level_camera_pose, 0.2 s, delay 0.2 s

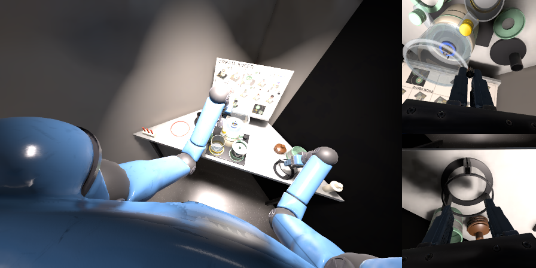R 517 727 277, 3 98 21, -99 0 15, 56. L 122 546 487, 23 91 35, -93 11 35, 12. Base. Camera 1625, 0 83 55, 100 0 0
R629682319503598521401500515056 L530636372523591535407511535012 B500500500

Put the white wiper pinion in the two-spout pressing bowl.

R629682319503598521401499515056 L547635380515597520406507533000
